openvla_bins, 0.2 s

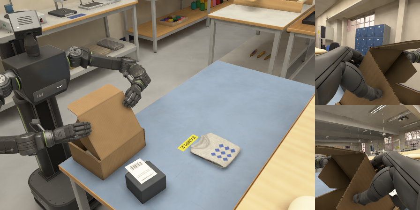R -301 91 1095, 51 -3 86, 81 -32 -49, 63, tips 12 1 104, 18 77 105, 3 77 105, -11 77 102, -23 78 90. L -156 -9 1239, -61 75 -25, -37 1 93, 63, tips 13 -1 104, 17 -77 106, 3 -77 105, -11 -77 102, -23 -78 91. Base. Camera 882, -4 -84 -55

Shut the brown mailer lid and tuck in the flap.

124 131 135 120 135 119 197 128 128 128 128 128 128 128 128 128 128 128 128 128 128 128 124 131 135 119 134 119 197 128 128 128 128 128 128 128 128 128 128 128 128 128 128 128 128 128 128
